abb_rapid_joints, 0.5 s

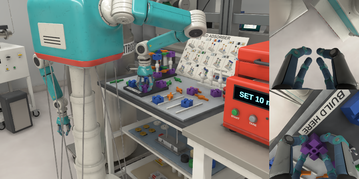R joints 63 52 -101 130 -128 68 -65, 258 -202 903, 1 0 -100, 97 -26 1, 40, tips 0 -27 122, 27 0 123, 0 26 123, -26 0 123. L joints 6 30 -89 51 -163 21 -15, 82 341 532, 0 0 -100, 0 -100 0, 20, tips 0 17 123, 17 0 123, 0 -17 123, -17 0 123. Torso joints 589. Base. Camera -755 -1005 1361, 71 62 -34, 64 -76 -4
T_ROB_R: MoveAbsJ [63.1,51.6,-101.1,130.3,-127.7,68.3,-64.8], vmax, fine, tool0;
T_ROB_R: g_MoveTo 39.9;
T_ROB_R: Set_thumb [0.0,-27.0,122.4];
T_ROB_R: Set_index [26.7,0.0,122.7];
T_ROB_R: Set_middle [0.0,26.3,122.6];
T_ROB_R: Set_ring [-26.3,0.0,122.6];
T_ROB_L: MoveAbsJ [5.8,30.3,-88.9,50.8,-163.1,21.3,-15.0], vmax, fine, tool0;
T_ROB_L: g_MoveTo 19.9;
T_ROB_L: Set_thumb [0.0,16.8,123.1];
T_ROB_L: Set_index [16.8,0.0,123.2];
T_ROB_L: Set_middle [0.0,-16.5,123.2];
T_ROB_L: Set_ring [-16.8,0.0,123.2];
Set_torso [589.0];
Set_base [0.0,0.0,0.0];

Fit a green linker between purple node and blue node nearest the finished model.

T_ROB_R: MoveAbsJ [71.0,54.1,-98.1,137.1,-118.9,71.3,-66.1], vmax, fine, tool0;
T_ROB_R: g_MoveTo 45.7;
T_ROB_R: Set_thumb [0.0,-29.5,122.4];
T_ROB_R: Set_index [29.4,0.0,122.8];
T_ROB_R: Set_middle [0.0,29.5,122.7];
T_ROB_R: Set_ring [-29.1,0.0,122.7];
T_ROB_L: MoveAbsJ [5.8,30.1,-89.0,50.2,-162.9,20.9,-15.1], vmax, fine, tool0;
T_ROB_L: Set_thumb [0.0,16.9,123.1];
T_ROB_L: Set_index [17.1,0.0,123.3];
T_ROB_L: Set_middle [0.0,-16.4,123.5];
T_ROB_L: Set_ring [-17.1,0.0,123.3];
Set_torso [590.0];
Set_base [-0.1,0.0,0.0];
